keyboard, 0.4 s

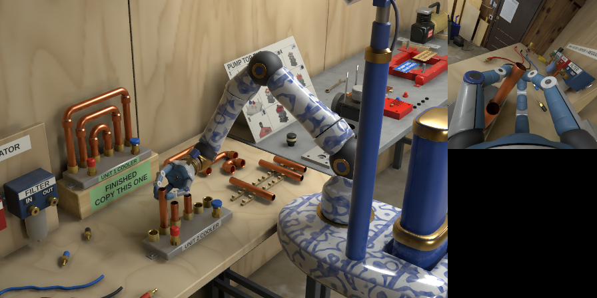R -175 909 1474, -46 1 -89, -89 -3 46, 11, tips 0 -29 146, 4 2 146, -6 2 146. Base. Camera 1053, 0 47 88, 100 0 0

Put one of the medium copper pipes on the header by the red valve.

> f15 w1 z11
